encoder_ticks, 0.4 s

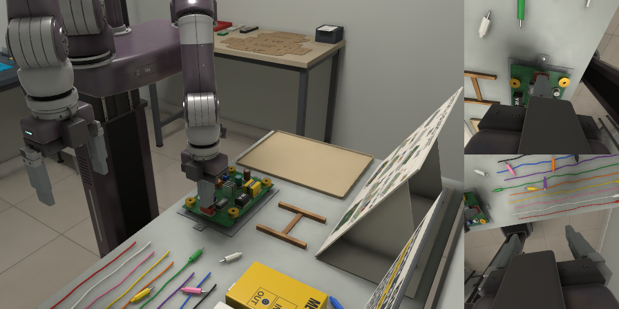R joints 45 13 34 104 0 29 -45, 299 -428 244, 0 1 -100, 0 -100 -1, 94. L joints -50 52 47 50 0 31 -41, 348 -155 55, 0 0 -100, -100 1 0, 0. Torso joints 831. Base. Camera 833 -740 606, -50 71 -50, 82 57 -2
2560,2201,2439,3230,2052,2373,1532,94,1480,2639,2585,2614,2053,2400,1581,0,831,0,0,2048

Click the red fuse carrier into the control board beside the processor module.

2561,2202,2439,3229,2052,2373,1532,94,1479,2655,2581,2604,2053,2398,1582,0,831,0,0,2048
